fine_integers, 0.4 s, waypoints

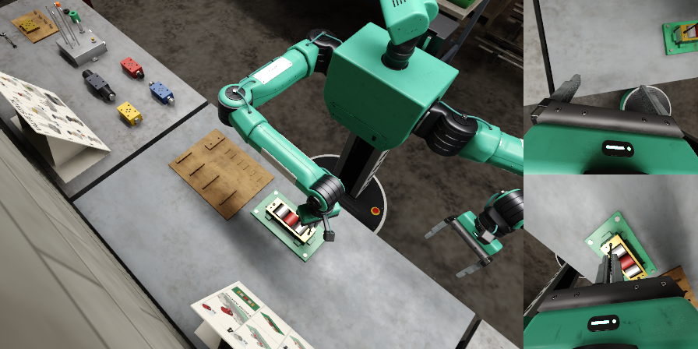R 515 117 129, 0 -1 -100, 88 -48 0, 4. L 359 439 196, 49 -15 -86, -31 -95 -1, 110. Base. Camera 917 257 1084, -38 -33 -86, -69 72 2
51540,11745,12927,26946,16074,-63,445,35915,43924,19559,29206,-4636,8017,11000,0,0,0

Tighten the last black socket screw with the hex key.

51535,11701,12882,17416,26157,-64,0,35904,43917,19564,29205,-4636,8020,11000,-5,-2,0
